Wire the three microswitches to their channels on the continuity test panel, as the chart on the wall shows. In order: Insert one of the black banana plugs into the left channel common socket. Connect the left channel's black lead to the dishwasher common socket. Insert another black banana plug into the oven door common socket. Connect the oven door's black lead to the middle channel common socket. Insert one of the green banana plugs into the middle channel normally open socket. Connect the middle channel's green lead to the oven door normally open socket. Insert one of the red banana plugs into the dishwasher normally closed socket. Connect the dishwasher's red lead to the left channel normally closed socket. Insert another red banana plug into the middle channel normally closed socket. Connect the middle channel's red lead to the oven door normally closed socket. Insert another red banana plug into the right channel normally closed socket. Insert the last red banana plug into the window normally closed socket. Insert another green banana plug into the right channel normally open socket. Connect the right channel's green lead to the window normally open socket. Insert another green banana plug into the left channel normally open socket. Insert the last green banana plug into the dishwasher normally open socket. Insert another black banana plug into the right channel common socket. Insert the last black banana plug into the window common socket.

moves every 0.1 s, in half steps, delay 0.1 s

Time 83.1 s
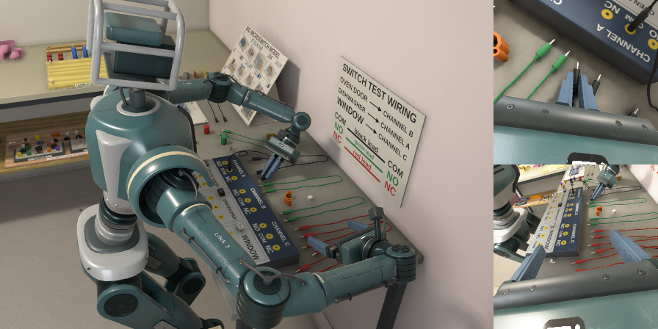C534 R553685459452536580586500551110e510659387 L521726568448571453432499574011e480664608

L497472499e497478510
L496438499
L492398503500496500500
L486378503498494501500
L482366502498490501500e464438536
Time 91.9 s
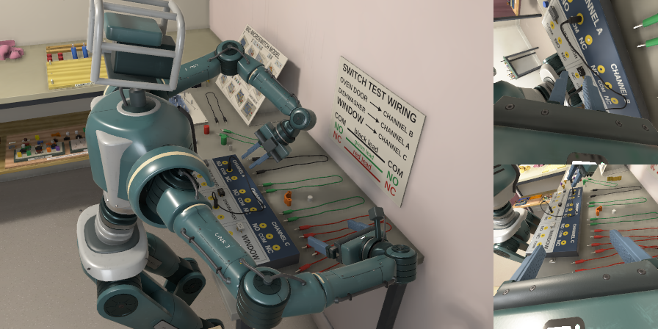C534 R553685459452536580586500551110e510659387 L506695547430571500569568475027e490630590

L522506550560422502500
L521508548559420504500e489504523
L523512547560420506500e490518527
L523514547560422508500e492522524
L523518547560422513500e493526522
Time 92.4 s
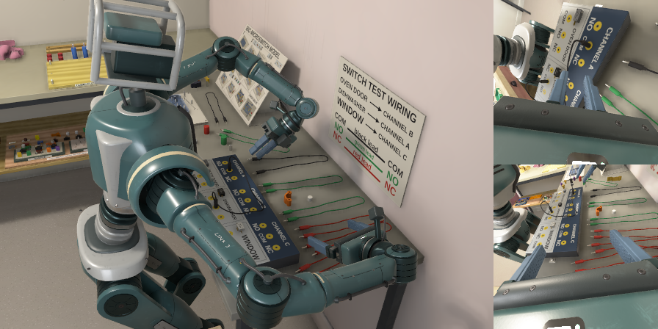C534 R553685459452536580586500551110e510659387 L511697558431571489557564551027e487630595

L522522545558422513500e494526519
L525528546559422515500e497532516
L527534546557422516500e502538512
L529542545555424518500e503544508
L529554547554426519500e507552502
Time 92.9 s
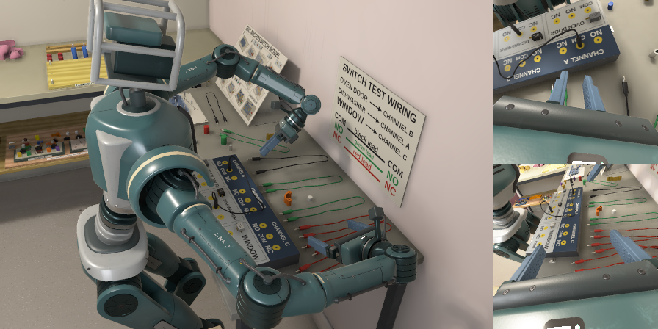C534 R553685459452536580586500551110e510659387 L518705572433570476489522597027e486640600

L527558541542442517500e512554492
L522554532525466510500e510550488
L516538520512486504500e509532488
L507518508504496501500
hold
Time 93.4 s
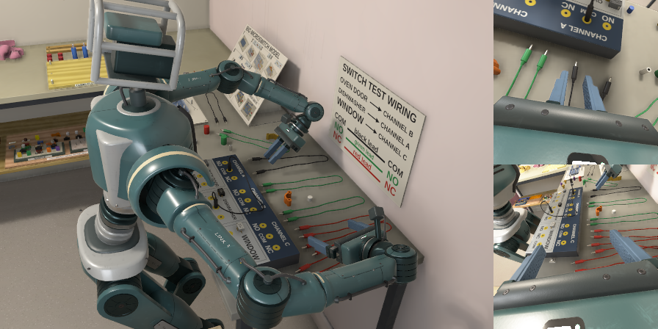C534 R553685459452536580586500551110e510659387 L523716579435570472460499591027e489650598

L500498500
hold
hold
L492512496
L483524493500498500500
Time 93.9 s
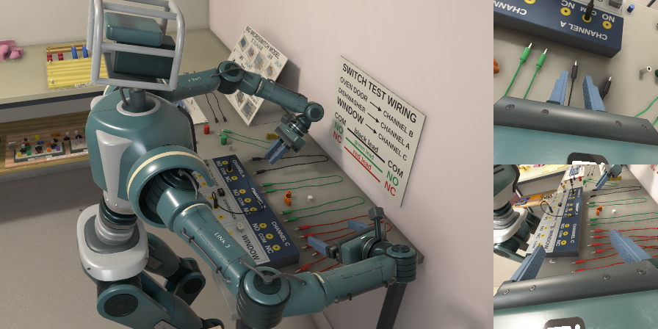C534 R553685459452536580586500551110e510659387 L523717579435571472460499592027e489651598

L475532490
L475532490
L482530492
L488526496
L495520498
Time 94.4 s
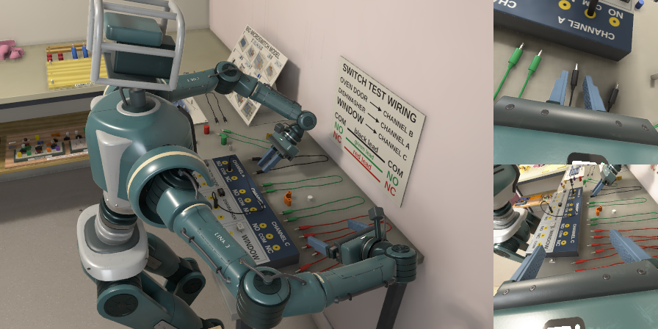C534 R553685459452536580586500551110e510659387 L518724577435571471459499591027e486653601

L498514501
L502508499
hold
L500504500499498498500
hold
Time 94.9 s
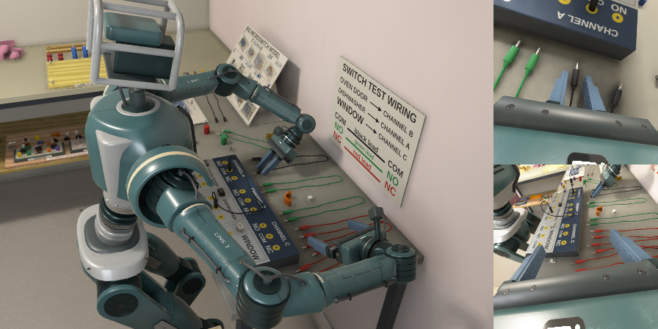C534 R553685459452536580586500551110e510659387 L517726577435570471459499591027e486654601

hold
L500504500500500500473
hold
L502502499
L501502497
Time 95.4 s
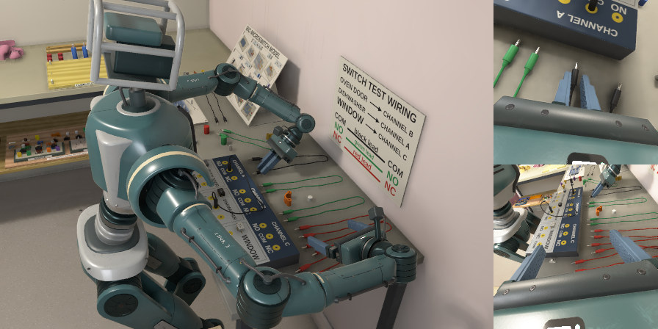C534 R553685459452536580586500551110e510659387 L517726577435570471458499591012e486654601

hold
hold
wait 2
L498474501e498476507
L495440504497502497500
L490404512482514492500
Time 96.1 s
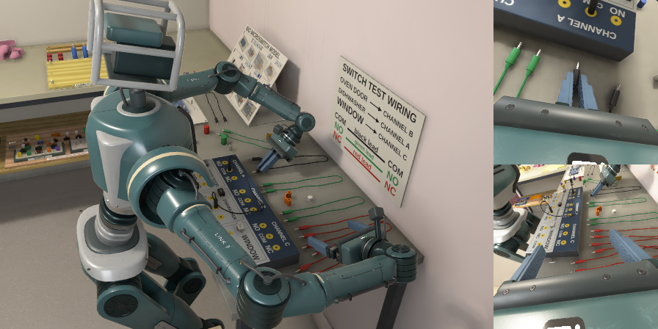C534 R553685459452536580586500551110e510660387 L517721577436571471459501591011e485650603

L481388519465526485500
L477384525451532477500e443450554
L473388525445534471500e437456554
L468396524443536465500e430464553
L463402522442538461500
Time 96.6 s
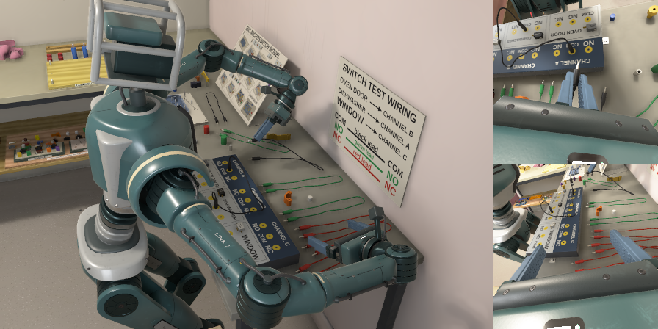C534 R553685459452536580586500551110e510659387 L511692582443570458490544589011e470638617

L461406516442542457500
L458410508445544454500
L453418498448546450500
L448426485450550448500e434494528
L444442467451556447500
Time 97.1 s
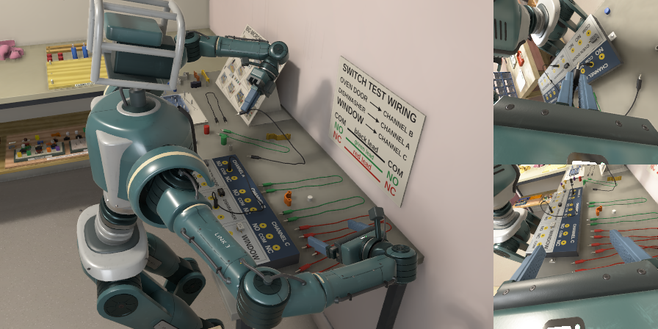C534 R553685459452536580586500551110e510659387 L499670583453570445547572552011e452636627

L443458452453558447500
L443480442456560448500
L442496438458564449500
L439516441462566452500e478522510
L438532450462566454500e477522508
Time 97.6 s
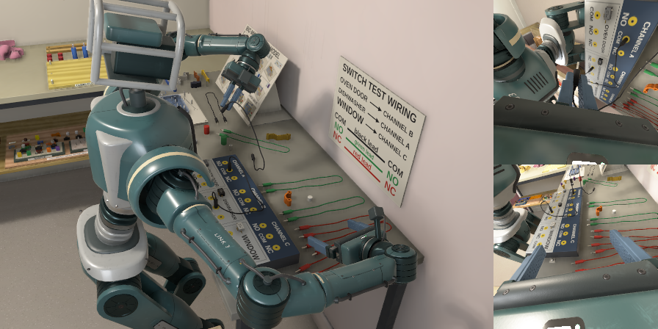C534 R553685459452536580586500551110e510659387 L484665569454570445587547487011e442640630

L436552470461568457500e472532510
L438570488462568458500e467538510
L446586504466564463500
L453600512472556470500
L463612515483540481500
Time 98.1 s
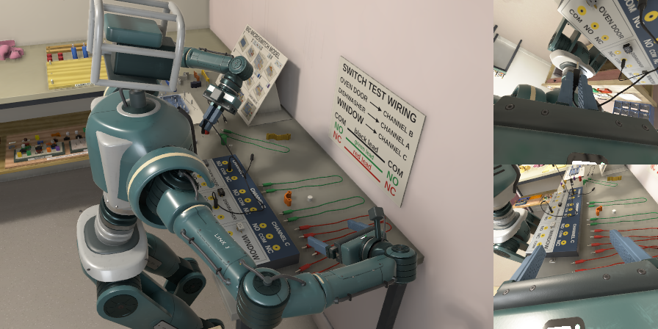C534 R553685459452536580586500551110e510660387 L470682566449570450575508434011e436648632

L471618513495522491500
L479600507e491524499
L488572502
L496536501
hold
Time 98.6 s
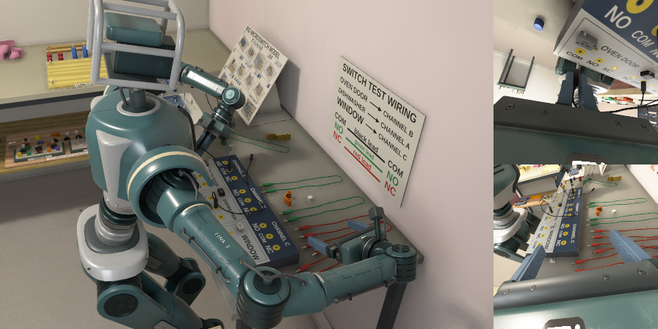C534 R553685459452536580586500551110e510659387 L464706568446571455565501424011e432656633

L501500502500500500500
hold
hold
L501506497
L501512497
L501516497
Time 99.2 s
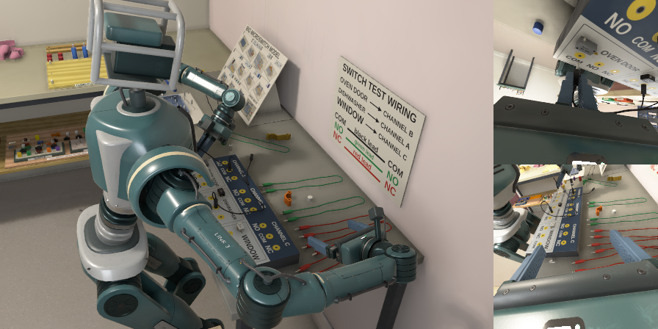C534 R553685459452536580586500551110e510659387 L464707568446571455565501424011e431657633

L500514500
L500512500
L500510500
L500510500
L500510500
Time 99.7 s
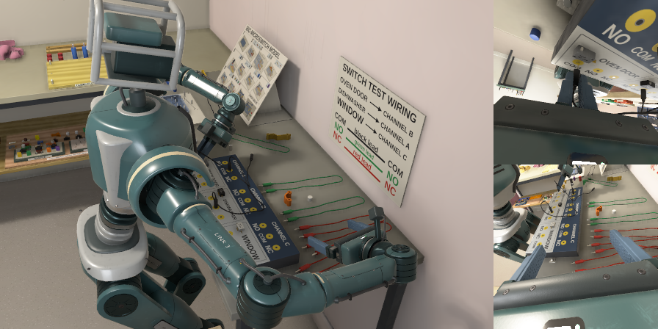C534 R553685459452536580586500551110e510659387 L464711568446571455565501424011e432658633

hold
hold
hold
L500510500
L500518500
L500520500
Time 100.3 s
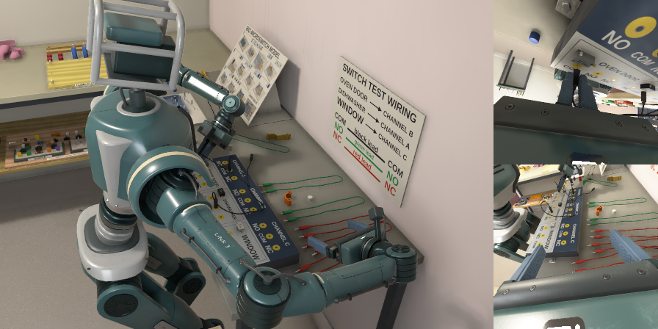C534 R553685459452536580586500551110e510659387 L464713568446571455565501424011e432658633

L500518500
L500518500
L500516500
L500518500
hold
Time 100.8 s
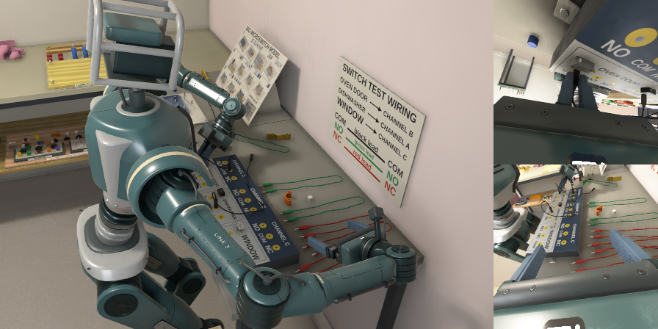C534 R553685459452536580586500551110e510659387 L464714568445570454565501424011e433659632

L500512500
L500504500
L500500500
L500496500
hold
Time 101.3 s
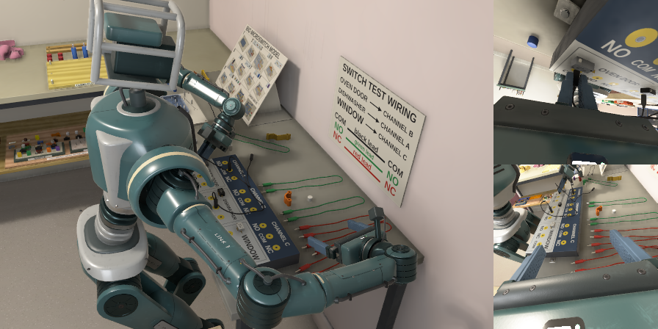C534 R553685459452536580586500551110e510659387 L464714568446571454565501424011e433660632

hold
hold
L500496500500500500516
hold
hold
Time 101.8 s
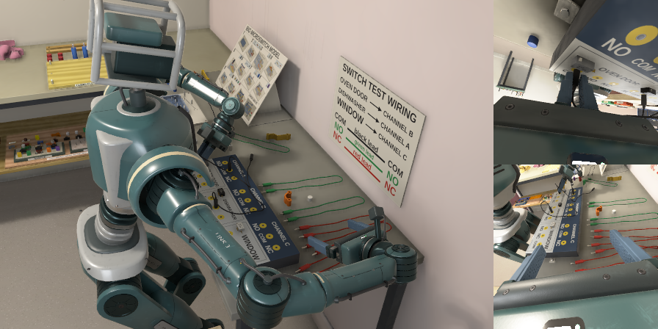C534 R553685459452536580586500551110e510659387 L464714567446571455565501424021e432659633

hold
hold
hold
L503496501
L514480510
L527458522503500501500
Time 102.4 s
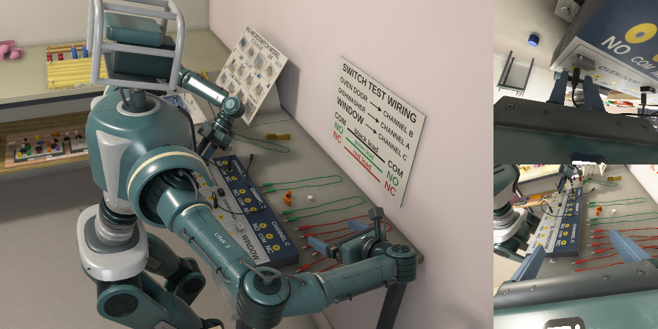C534 R553685459452536580586500551110e510659387 L464713568446571455565501424027e432659633

L541436532512500509500
L553426534528502518500e567466491
L559438534552504526500e603458478
Re500498500 L560456532573504527500e622438461
L559476530584504517500e621416446
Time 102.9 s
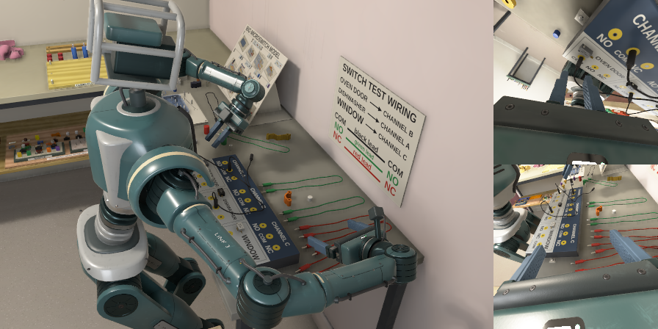C534 R553685459452536580586500551110e510659387 L477698576436573475562529427027e445652630

L559490530591502504500e609396431
L558502530591500487500e586412431
L557510529587500469500e565440439
L554520525577502453500e546464452
L551526524568500442500e533472461
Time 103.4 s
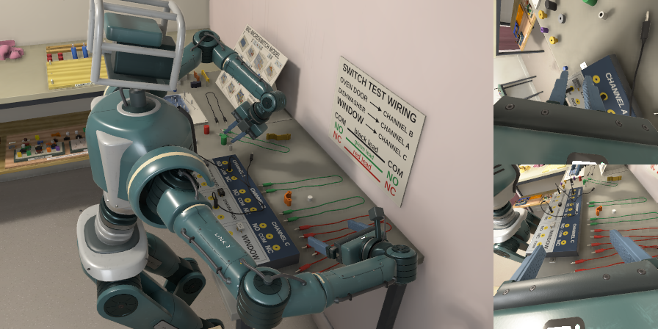C534 R553685459452536580586500551110e510659387 L492697584443575534568566469027e471632615

L549536523556498431500e517480477
L548542521543498423500e509492488
L548556521526498418500e498504505
L547562519510500422500
L538560518502500446500
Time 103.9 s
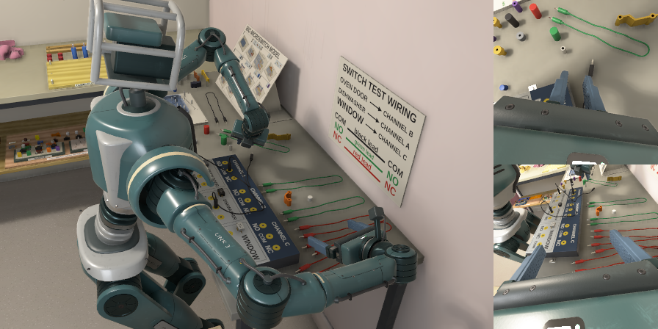C534 R553685459452536580586500551110e510659387 L505708589491576564598519490027e475628609

L528548513499500473500
L515528507
L505510502499500498500
L500500500
hold
hold
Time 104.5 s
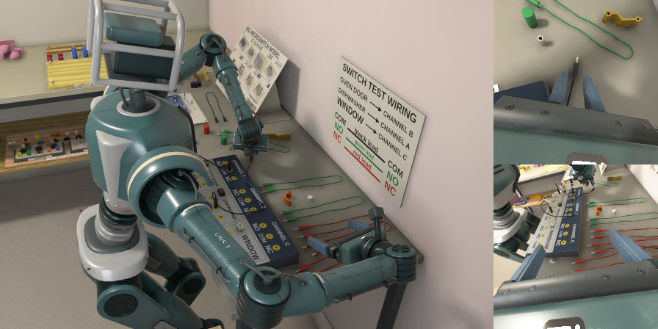C534 R553685459452536580586500551110e510659387 L509716592506577564600501490027e475633611

L500500500
L502506506
L503518514
L502528523500498500500
L504534528
L502532525e492528513
